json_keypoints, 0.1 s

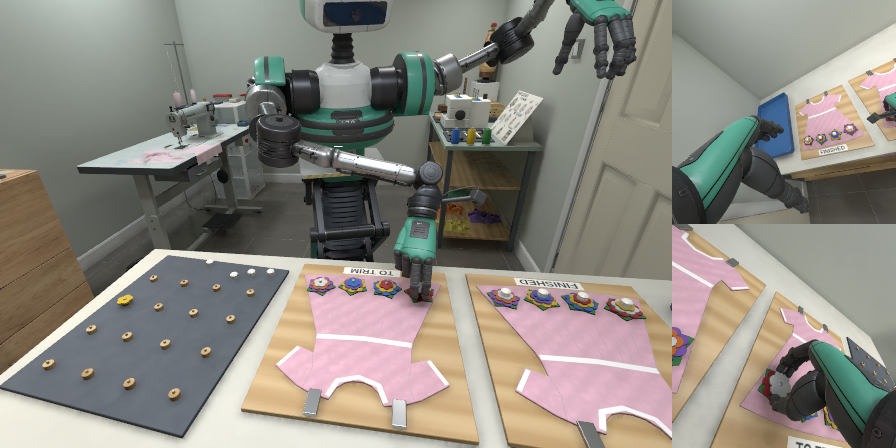R 553 78 836, 2 0 -100, 89 -45 2, 32, tips 15 22 124, 24 69 125, 6 70 125, -10 43 56, -22 41 51. L 446 396 1220, 0 0 -100, -100 0 0, 96, tips 15 12 123, 21 -106 124, 4 -106 125, -13 -107 122, -28 -104 102. Base. Camera 1083 -152 1264, -89 10 -45, 13 99 -3
{"right": {"points": [550.8, 78.1, 955.8, 530.0, 89.4, 835.3, 576.8, 65.8, 836.4], "thumb": [15.1, 22.1, 124.3], "index": [24.4, 69.0, 125.1], "middle": [5.9, 69.9, 125.1], "ring": [-10.0, 42.8, 55.9], "little": [-21.8, 41.5, 51.2]}, "left": {"points": [446.1, 396.4, 1340.4, 388.3, 396.4, 1220.3, 504.3, 396.2, 1220.5], "thumb": [15.0, 12.0, 123.1], "index": [21.1, -105.7, 124.2], "middle": [4.0, -106.2, 125.3], "ring": [-12.5, -106.9, 121.5], "little": [-28.2, -104.4, 102.2]}, "base": [0.0, 0.0, 0.000]}

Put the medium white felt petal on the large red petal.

{"right": {"points": [551.0, 78.2, 954.2, 537.0, 86.1, 833.9, 570.3, 69.3, 834.7], "thumb": [15.7, 34.6, 121.6], "index": [22.8, 62.1, 123.6], "middle": [6.0, 65.5, 123.9], "ring": [-10.1, 43.1, 55.7], "little": [-21.4, 41.5, 51.2]}, "left": {"points": [446.1, 395.9, 1340.5, 388.3, 395.9, 1220.4, 504.3, 395.8, 1220.6]}}
